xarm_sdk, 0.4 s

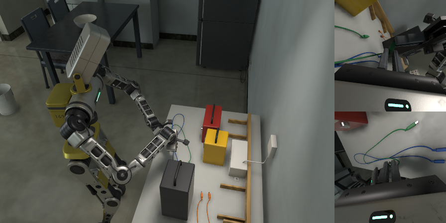R 499 -59 130, 17 44 -88, -7 -89 -46, 8. L 474 -39 101, 54 -84 -8, -49 -39 78, 12. Base. Camera 516 -1072 1274, -4 75 -66, 100 3 -3
right.set_servo_cartesian([499.4, -58.9, 130.3, -152.5, -7.1, -8.1])
right.set_gripper_position(62)
left.set_servo_cartesian([473.6, -38.5, 101.3, 95.6, -38.5, 29.0])
left.set_gripper_position(96)
base.move(0.0, 0.0, 0.0)

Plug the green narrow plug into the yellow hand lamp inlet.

right.set_servo_cartesian([497.7, -55.4, 129.3, -151.6, -6.8, -8.2])
right.set_gripper_position(201)
left.set_servo_cartesian([473.8, -42.5, 104.9, 94.8, -38.2, 29.4])
left.set_gripper_position(3)
base.move(-0.2, 0.0, 0.0)
